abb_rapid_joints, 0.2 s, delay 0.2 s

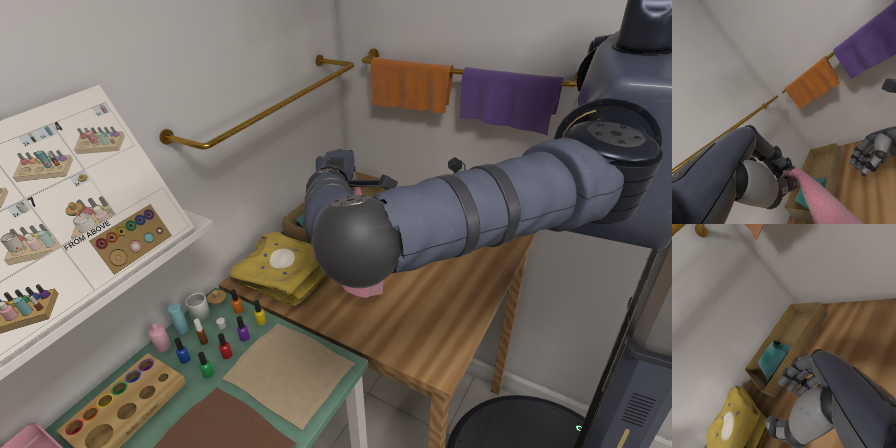R joints -13 13 -30 115 -46 -48 148, 486 -114 176, 80 52 -29, 45 -85 -27, 40, tips 15 19 124, 21 74 125, 4 75 125, -13 75 122, -27 77 109. L joints 96 54 -116 111 2 10 83, 516 64 350, 20 -52 -83, -36 75 -55, 0, tips 17 -38 124, 23 -52 126, 6 -49 125, -13 -47 122, -27 -48 109. Torso joints 850. Base. Camera 95 819 858, 43 -70 -58, -88 -47 -8
T_ROB_R: MoveAbsJ [-13.2,12.8,-29.5,114.6,-45.9,-48.1,148.4], vmax, fine, tool0;
T_ROB_R: g_MoveTo 40.5;
T_ROB_R: Set_thumb [15.1,19.0,124.5];
T_ROB_R: Set_index [21.0,74.3,125.1];
T_ROB_R: Set_middle [3.8,74.7,125.4];
T_ROB_R: Set_ring [-12.8,74.8,122.0];
T_ROB_R: Set_little [-27.2,76.9,108.8];
T_ROB_L: MoveAbsJ [96.1,54.0,-115.5,110.7,1.5,9.8,83.3], vmax, fine, tool0;
T_ROB_L: g_MoveTo 0.0;
T_ROB_L: Set_thumb [17.1,-38.4,124.0];
T_ROB_L: Set_index [22.5,-52.0,126.2];
T_ROB_L: Set_middle [5.7,-48.6,125.1];
T_ROB_L: Set_ring [-12.5,-47.2,122.0];
T_ROB_L: Set_little [-27.1,-48.5,109.0];
Set_torso [849.6];
Set_base [0.0,0.0,0.0];

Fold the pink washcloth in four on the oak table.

T_ROB_R: MoveAbsJ [-15.2,12.1,-30.3,115.4,-51.4,-50.1,149.1], vmax, fine, tool0;
T_ROB_R: g_MoveTo 41.0;
T_ROB_R: Set_thumb [15.0,19.0,124.0];
T_ROB_R: Set_index [21.0,75.1,125.0];
T_ROB_R: Set_middle [3.7,74.8,125.2];
T_ROB_R: Set_ring [-12.3,74.7,121.9];
T_ROB_L: MoveAbsJ [96.0,53.1,-115.1,117.0,5.1,-7.9,86.7], vmax, fine, tool0;
T_ROB_L: Set_thumb [20.7,-79.3,99.9];
T_ROB_L: Set_index [17.5,-24.9,111.8];
T_ROB_L: Set_middle [4.9,-37.1,117.9];
T_ROB_L: Set_little [-27.5,-49.3,109.0];
